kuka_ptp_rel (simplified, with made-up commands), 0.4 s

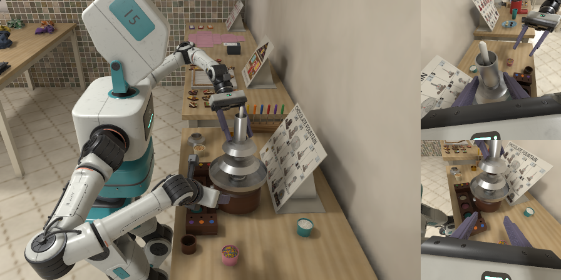R joints 130 105 -124 135 -66 57 -36, 361 -227 214, 36 68 -64, 89 -46 0, 77. L joints 112 48 -99 117 -73 40 -1, 458 1 293, 27 -71 -65, -93 -36 0, 72. Torso joints 330. Base. Camera 336 -1056 910, 1 86 -51, 100 -2 0

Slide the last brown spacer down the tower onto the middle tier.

R: PTP_REL {A1 -3.92, A2 14.62, A3 -1.34, A4 -3.27, A5 0.91, A6 10.24, A7 -19.34}
L: PTP_REL {A1 1.17, A2 4.18, A3 2.18, A4 1.26, A5 3.77, A6 3.44, A7 -2.92}
